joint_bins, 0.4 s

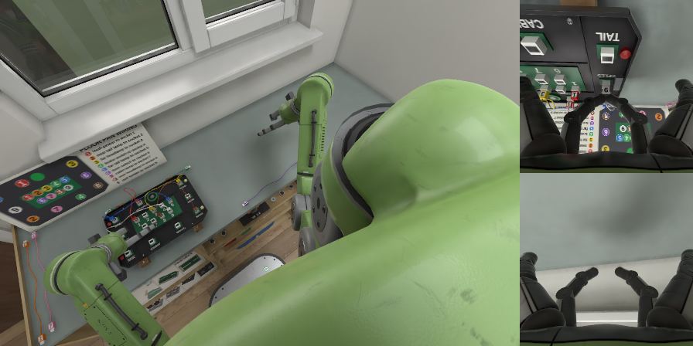R joints 39 -13 46 96 60 -128 -66, 471 -436 151, 49 -9 -87, 18 98 0, 126, tips 18 -98 131, 18 103 128, -18 21 146, -18 -21 147. L joints 8 -29 30 114 36 -101 -67, 458 229 55, 53 -1 -85, 1 100 0, 126, tips 18 98 131, 18 -104 128, -18 -8 146, -18 7 146. Torso joints 641. Base. Camera 82 -41 730, 39 -29 -87, -60 -80 0

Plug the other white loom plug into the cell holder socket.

128 128 128 128 128 128 128 255 128 128 128 128 128 128 128 128 128 128 128 128 128 126 132 131 131 122 131 255 128 128 128 128 128 128 128 128 128 128 128 128 128 128 128 128
